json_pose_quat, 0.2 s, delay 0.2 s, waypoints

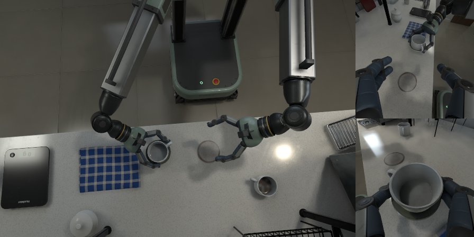R 715 -316 56, 41 72 -56, 87 -49 1, 78, tips 0 -50 146, 12 45 147, -12 45 147. L 706 -127 184, 9 -79 -60, -98 -17 7, 94, tips 0 56 145, 12 -55 147, -12 -55 147. Camera 807 -260 949, -24 2 -97, 8 100 0
{"right": {"position": [0.715, -0.316, 0.056], "rotation": [0.233, -0.759, -0.449, -0.410], "gripper": 0.078, "thumb": [0.000, -0.050, 0.146], "index": [0.012, 0.045, 0.147], "middle": [-0.012, 0.045, 0.147]}, "left": {"position": [0.706, -0.127, 0.184], "rotation": [0.311, 0.693, -0.565, 0.321], "gripper": 0.094, "thumb": [0.000, 0.056, 0.145], "index": [0.012, -0.055, 0.147], "middle": [-0.012, -0.055, 0.147]}}

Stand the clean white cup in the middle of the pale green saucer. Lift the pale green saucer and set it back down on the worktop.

{"right": {"position": [0.716, -0.323, 0.026], "rotation": [0.230, -0.762, -0.445, -0.410], "gripper": 0.063, "thumb": [0.000, -0.045, 0.146], "index": [0.012, 0.043, 0.147], "middle": [-0.012, 0.040, 0.147]}, "left": {"position": [0.704, -0.108, 0.205], "rotation": [0.312, 0.693, -0.565, 0.320], "gripper": 0.095, "thumb": [0.000, 0.055, 0.145]}}
